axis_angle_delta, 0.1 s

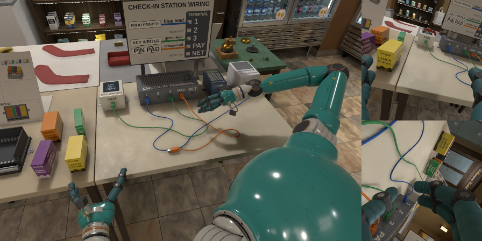R 489 -158 117, 52 79 -34, -24 51 83, 24, tips 0 -42 146, 12 -2 139, -12 1 142. L 433 331 139, 87 -48 -11, -45 -87 21, 126, tips 0 75 145, 12 -74 147, -12 -74 147. Base. Camera 7 422 721, 53 -52 -67, -68 -73 3

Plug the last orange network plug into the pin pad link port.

right position: -1.9 1.7 -0.1; rotation: -0.69 -0.28 0.67 8.9; gripper: 2.4; thumb: 0.0 0.0 0.0; index: 0.0 0.0 0.0
